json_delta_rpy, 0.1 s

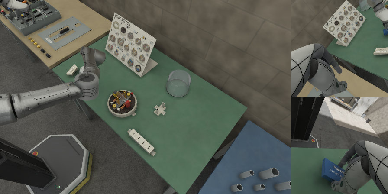R 573 -13 51, 0 0 -100, -75 66 0, 20, tips 14 25 134, 17 76 135, 7 47 70, -11 45 62. L 526 440 314, 0 0 -100, -87 50 0, 12, tips 15 -31 134, 16 -71 135, 7 -47 80, -11 -43 71. Base. Camera 286 -822 1044, 39 37 -84, 69 -73 1

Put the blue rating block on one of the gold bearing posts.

{"right": {"position": {"x": 0.6, "y": -2.0, "z": 8.0}, "rotation": {"roll": 0.0, "pitch": 0.0, "yaw": -1.5}, "grip": 0.05, "thumb": {"thumb_x": 1.0, "thumb_y": 0.0, "thumb_z": 0.0}}}
